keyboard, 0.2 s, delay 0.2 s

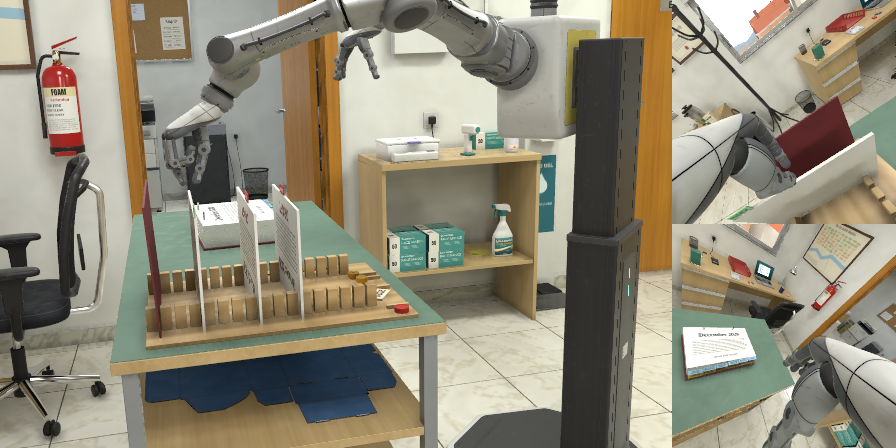R 54 49 2035, 0 100 0, -81 0 58, 104, tips 9 -10 133, 25 112 135, 7 113 135, -11 113 131. L -291 216 1371, 2 100 0, 96 -2 26, 1, tips 16 -38 135, 17 -63 136, 7 -47 80, -11 -44 71. Base. Camera 1333, -1 23 97, 100 3 0

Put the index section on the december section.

-
